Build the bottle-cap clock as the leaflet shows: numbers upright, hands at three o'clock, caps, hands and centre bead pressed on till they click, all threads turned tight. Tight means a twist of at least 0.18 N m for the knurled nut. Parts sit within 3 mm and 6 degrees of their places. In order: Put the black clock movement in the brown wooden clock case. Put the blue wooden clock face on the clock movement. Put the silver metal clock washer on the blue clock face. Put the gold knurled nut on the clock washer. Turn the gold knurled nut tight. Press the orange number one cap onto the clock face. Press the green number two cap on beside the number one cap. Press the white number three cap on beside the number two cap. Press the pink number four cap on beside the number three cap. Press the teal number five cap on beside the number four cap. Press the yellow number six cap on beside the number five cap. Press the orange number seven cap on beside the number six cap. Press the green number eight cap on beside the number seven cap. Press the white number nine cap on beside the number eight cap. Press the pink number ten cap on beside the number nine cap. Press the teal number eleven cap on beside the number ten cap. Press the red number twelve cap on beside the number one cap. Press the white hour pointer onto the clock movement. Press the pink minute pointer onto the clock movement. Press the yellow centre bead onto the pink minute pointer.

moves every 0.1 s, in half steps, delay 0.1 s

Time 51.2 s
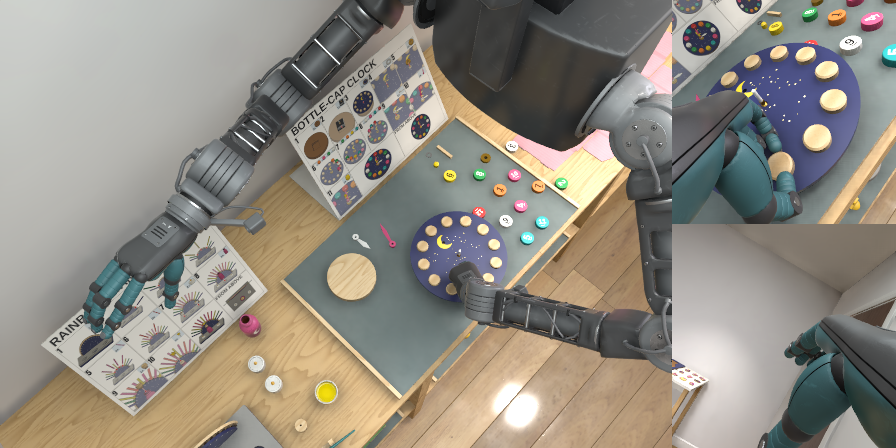C566 R422698304460567437457426448096t515488623i521606624m504606625r487607622e457741418 L556851358515599493536487407011t517470606i519431605m506455563r490462558e621751307

hold
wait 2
L500502500498502498500
L500502500496502498500
L498502500496502498500
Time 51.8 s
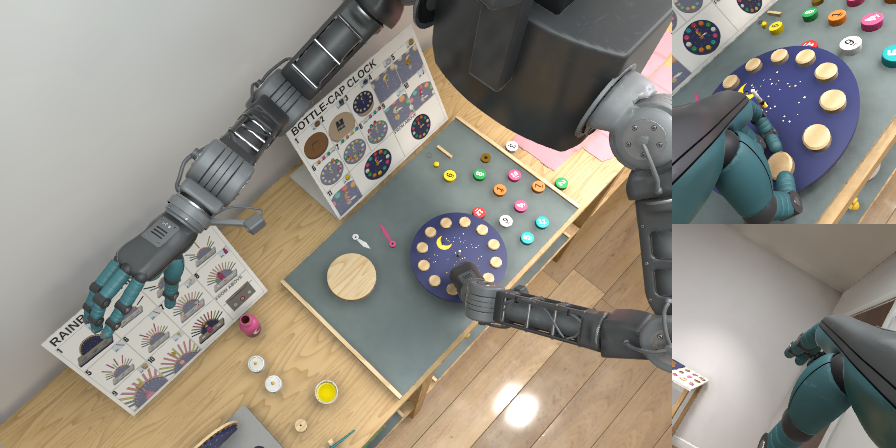C566 R422698304460567437457426448096t515488623i521606624m504606625r487607622e457741418 L556851358516598492535486407011t518469606i518431605m506455563r490462558e621751307

L498502498496502498500
L498502498496502498500
L496502498496502500500
L498502498496500500500
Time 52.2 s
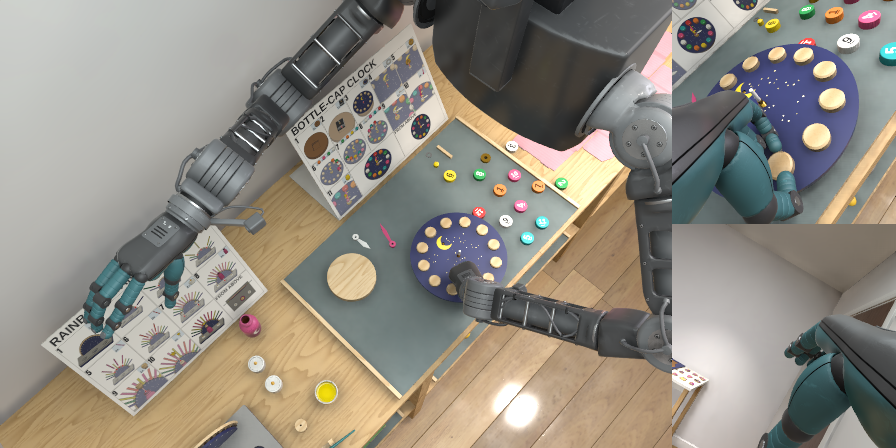C566 R422698304460567437457426448096t515488623i521606624m504606625r487607622e457741418 L556851358517598489534484407011t518470606i519431605m506455563r490462558e620751307

L498502500
hold
L500502500
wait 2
L500502500498500498500t501492496i501505499
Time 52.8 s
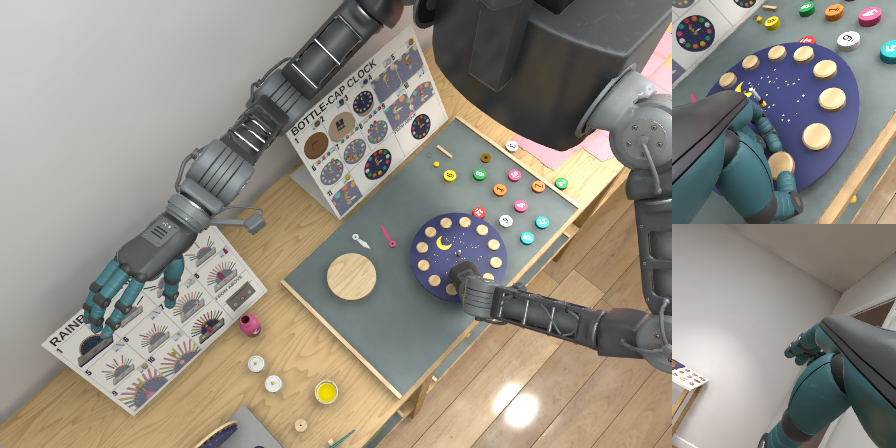C566 R422698304460567437457426448096t515488623i521606624m504606625r487607622e457741418 L556851358517598489534483407011t518470606i519431605m506455563r490462558e620752307

Lt501500500i500501500
Lt500502500i500498500
Lt499505501i499496500
Lt498510501i499492501m500501503r500500502
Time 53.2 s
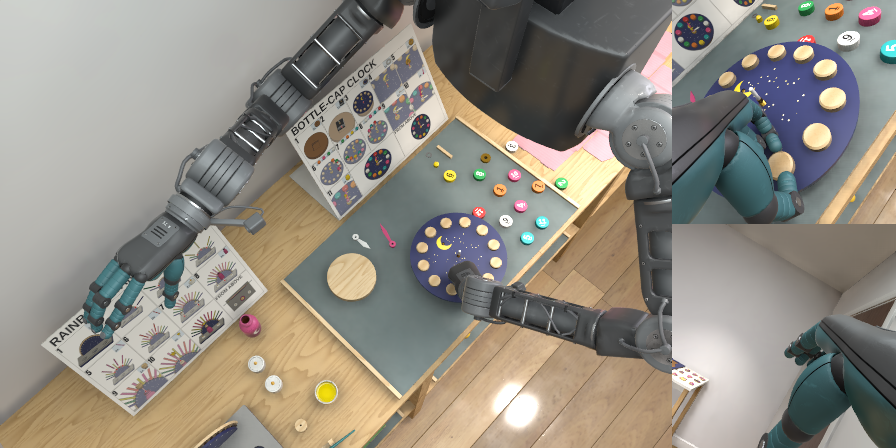C566 R422698304460567437457426448096t515488623i521606624m504606625r487607622e457741418 L556851358517598488534482408014t518472606i519430605m506455563r490462558e620752307

Lt498510501i497490502m500500506r500499505
Lt499507500i497490503m500501507r500498506
Li497491503m500500506
Lm500500505r500499503
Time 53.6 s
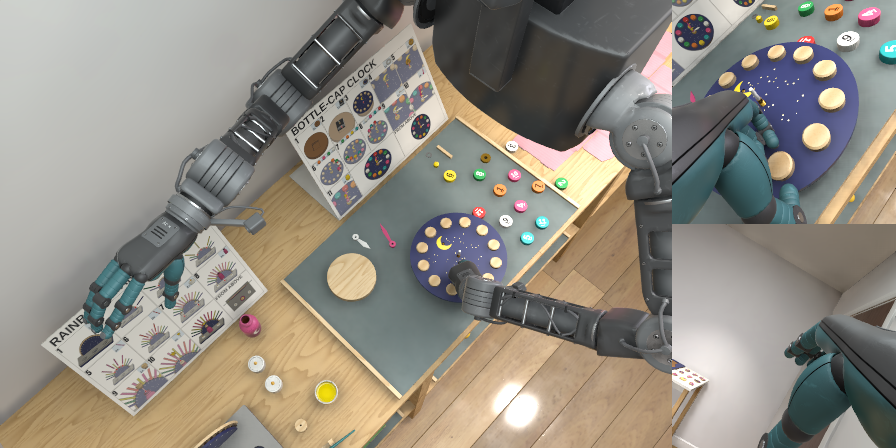C566 R422698304460567437457426448096t515488623i521606624m504606625r487607622e457741418 L556851358517598488534483408027t517481607i516423606m506456571r490460564e620752307

Li498493503
Li498493503m500500502
hold
L498498502
L498486502i498493503
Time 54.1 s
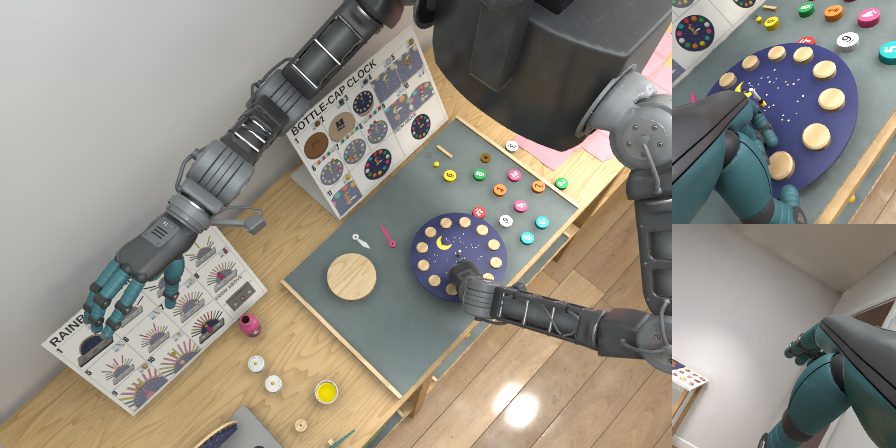C566 R422698304460567437457426448096t515488623i521606624m504606625r487607622e457741418 L556850358517598488534483407028t517482607i516420608m506456574r490460566e620751307

L498478502
L498474502i500502500
L500480500i501508499
L500490500i501508498
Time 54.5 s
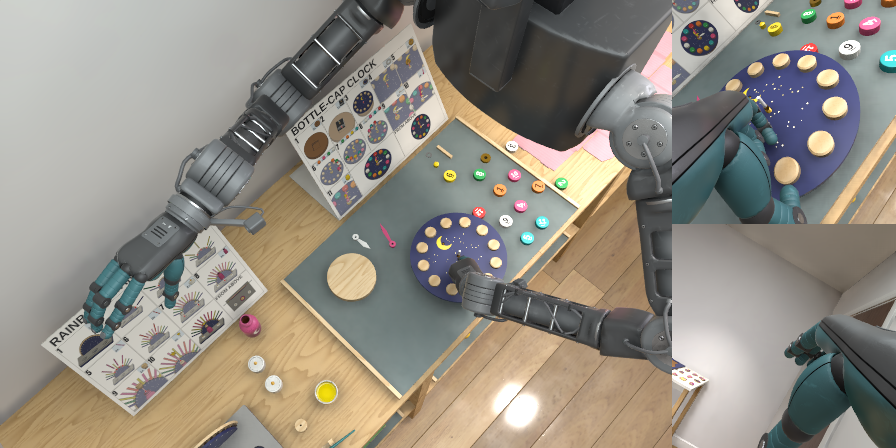C566 R422698304460567437457426448096t515488623i521606624m504606625r487607622e457741418 L555846358517598488534482408029t517482607i515419609m506456574r490460566e621750306

hold
hold
Li500501500
L500488502t500495500i501505500
L498468508
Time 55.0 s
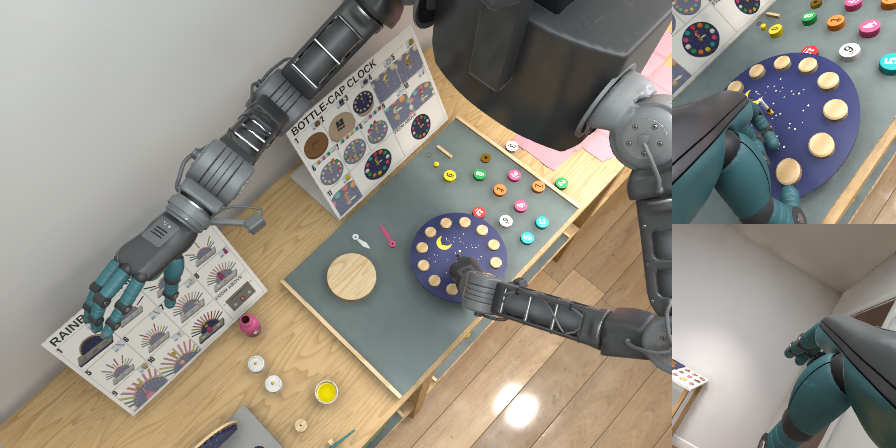C566 R422698304460567437457426448096t515488623i521606624m504606625r487607622e457741418 L555845358517598488534482408026t517482607i516424608m506456574r490460566e621749306

L492460533500504502500i500505500
L484470569500510504500i500504500
L480490599502516504500
L478508609504518504500t500502500i500501500
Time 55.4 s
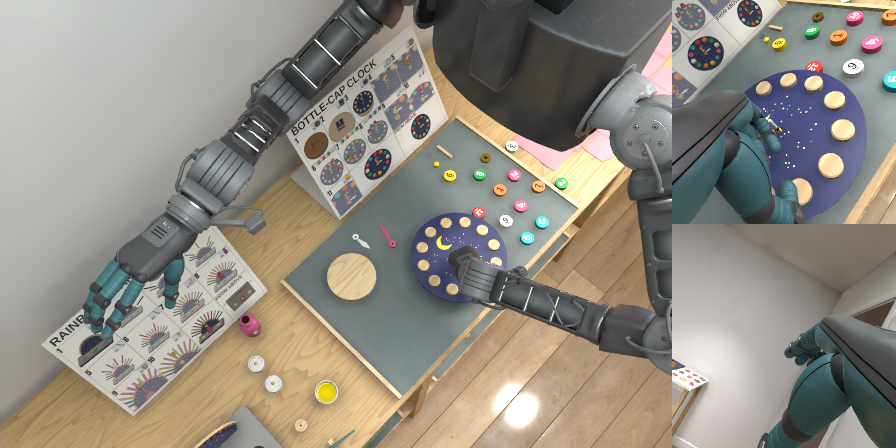C566 R422698304460567437457426448096t515488623i521606624m504606625r487607622e457741418 L554839365516598487531483407019t517477607i517430608m506456574r490460566e620750306

L480518609504516506500t500498499i501505499m500500499
L480522609504516506500i500501500m500500501
L480522609506516506500t501495499i501505499m500500499e438548546
L478522609506518506500t501499500i500498500m500500501e437546552
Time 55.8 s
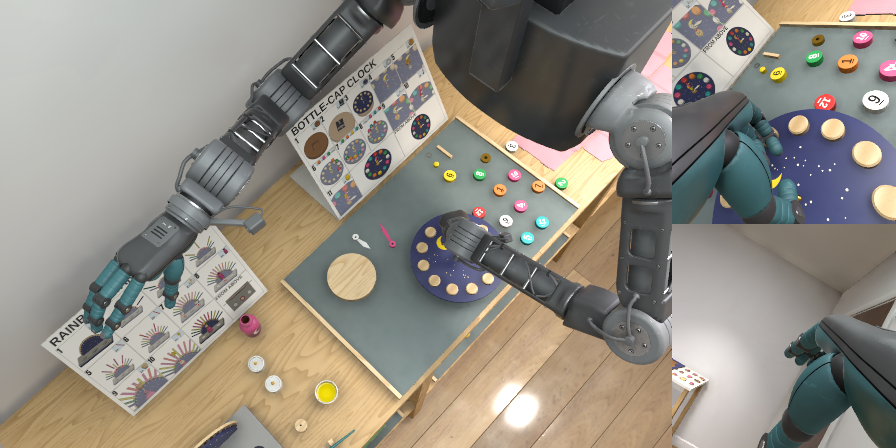C566 R422698304460567437457426448096t515488623i521606624m504606625r487607622e457741418 L549843391510599489518487403015t517475606i517433607m506456574r490460566e606764317

L478522605504516506500
L480522607506516506500
L480522607506516504500
L476522608506516504500
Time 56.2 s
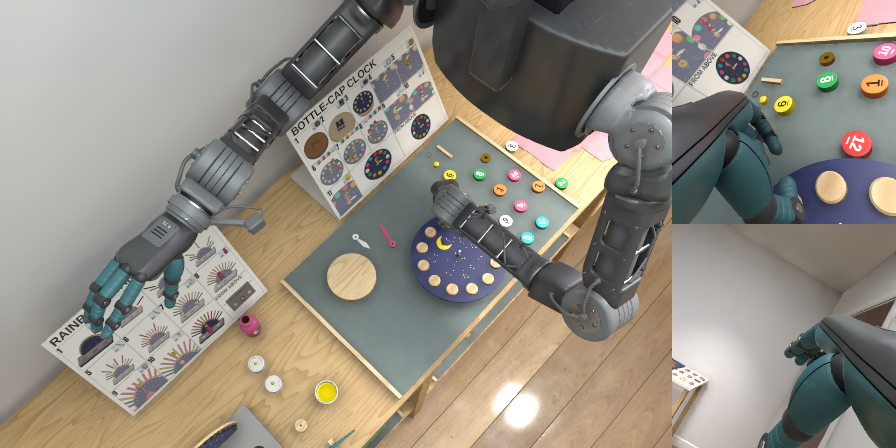C566 R422698304460567437457426448096t515488623i521606624m504606625r487607622e457741418 L545847411506599491508491401015t517475606i518432607m506456574r490460566e597771326

L476520610506518506500
L478520607506518506500
L480522605506516504500
L478522605506516504500
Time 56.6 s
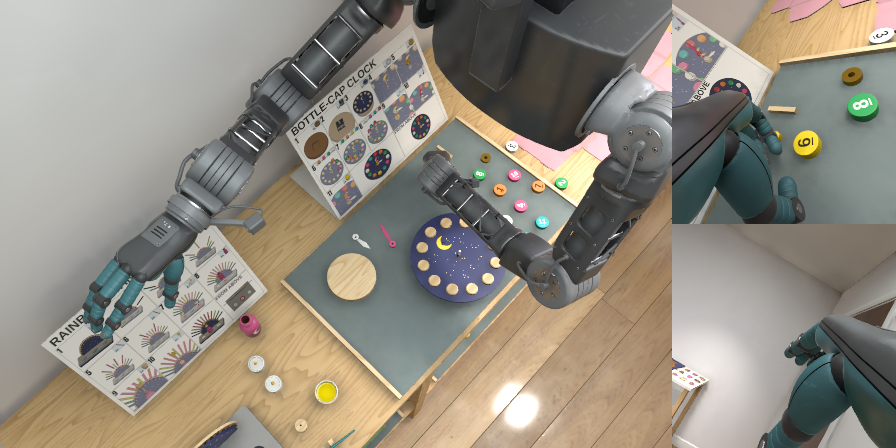C566 R422698304460567437457426448096t515488623i521606624m504606625r487607622e457741418 L540852437502600495495496400015t517475606i517432607m506456575r490460566e583778348

L479518591504514504500
L484512571504510504500e486508573
L492508542504506502500e505508550
L499504518
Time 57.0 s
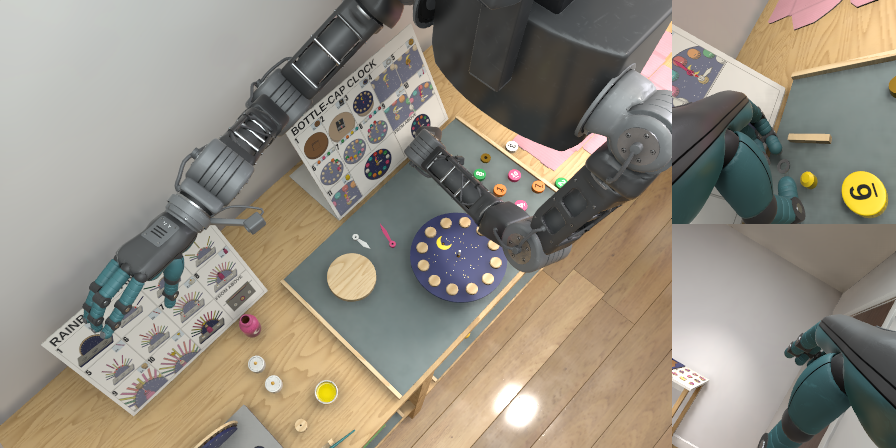C566 R421698304460567437457426448096t515488623i521606624m504606625r487607622e457741418 L536856455500600499486499401015t517475606i517432607m506456575r490460566e578779363

hold
hold
hold
L498502500
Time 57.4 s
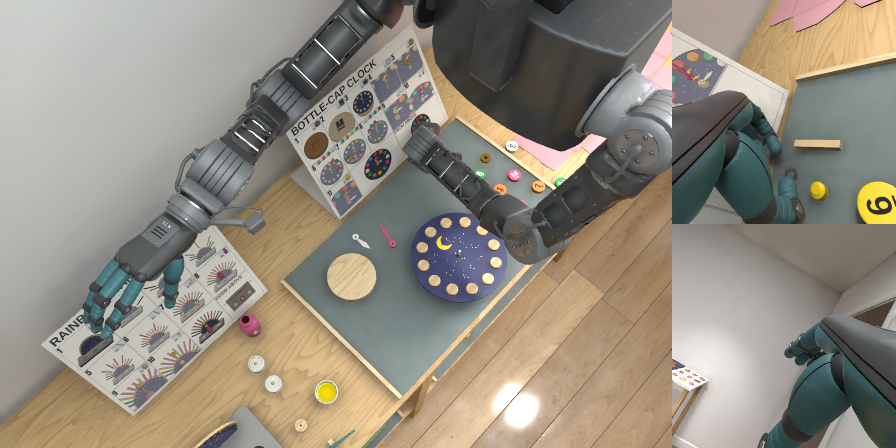C566 R422698304460567437457426448096t515488623i521606624m504606625r487607622e457741418 L536856456500600499485499401015t517475606i517432607m506456575r490460566e579780364

L494504498e504502506
L492506496e508504508
L496508496e508504508
L496510496e506502508
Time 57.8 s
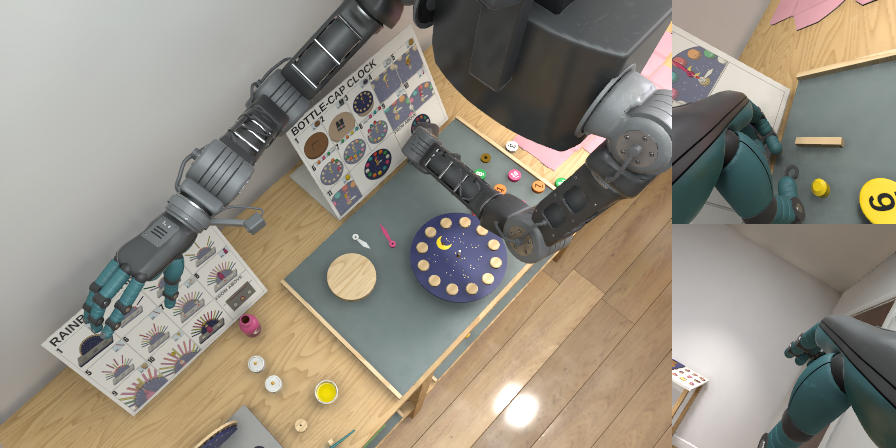C566 R422698304460567437457426448096t515488623i521606624m504606625r487607622e457741418 L535857455500600499485499401015t517475606i517432607m506456575r490460566e580780365

L498512500e507502510
L500512502e509502510
L500512500e511504509
L500510500e511504511
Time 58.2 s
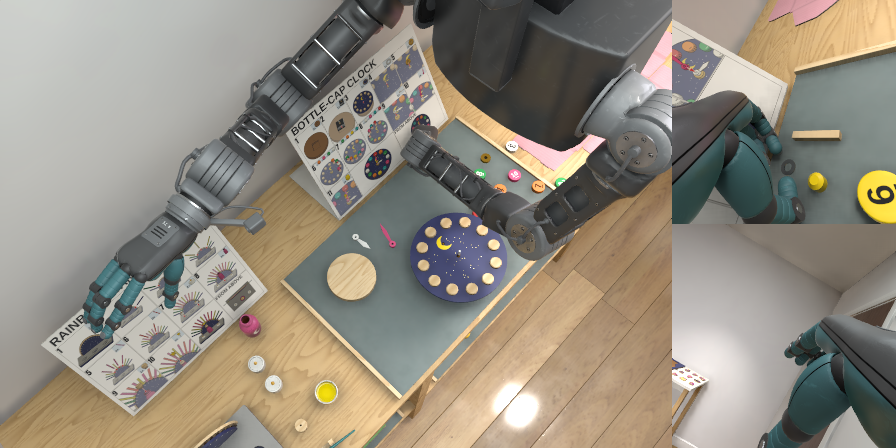C566 R422698304460567437457426448096t515488623i521606624m504606625r487607622e457741418 L535859455500600499485499401015t517475606i517432607m506456575r490460566e581781367

L500510500e513504513
L500510500e511502511
L500500500i499499501
Li499499502
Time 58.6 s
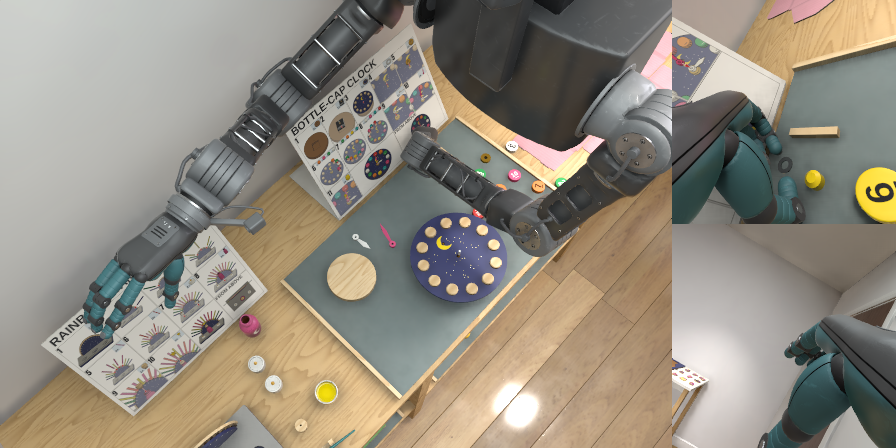C566 R422698304460567437457426448096t515488623i521606624m504606625r487607622e457741418 L535861455500600500485500401015t518475606i518433606m506456575r490460566e583781369

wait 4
Lt500498500i500501501
Lt500495501i500504501
L500502498500500502500t500495500i501505500
Li501505500
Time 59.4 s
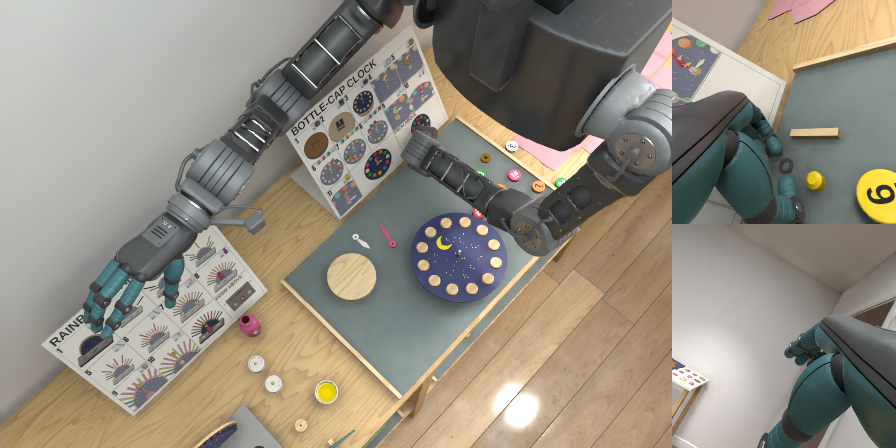C566 R422698304460567437457426448096t515488623i521606624m504606625r487607622e457741418 L535860456500600500485500401011t518472607i517434608m506456575r490460566e583781369

Lt500498500i501505500
Li500505500
Lt500503500i500505500
Li500505500
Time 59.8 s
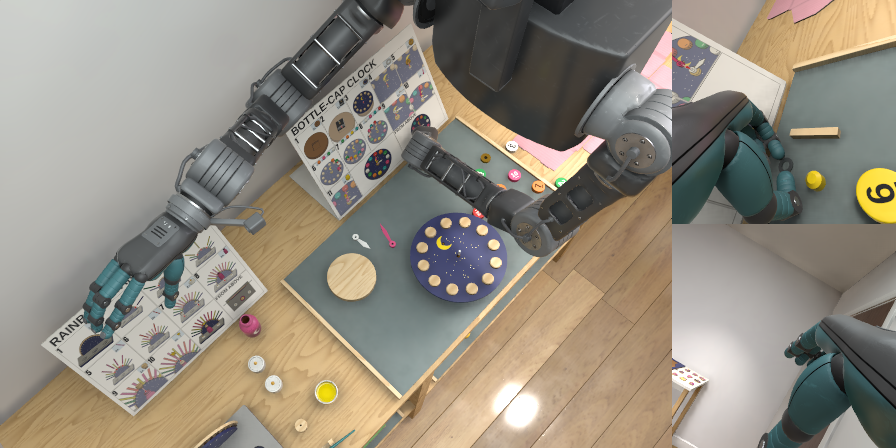C566 R422698304460567437457426448096t515488623i521606624m504606625r487607622e457741418 L535860455499600500485500401006t518469607i518440608m506456574r490460566e583781369

Li501505500
Li501505500
Li501505500
Li500504500
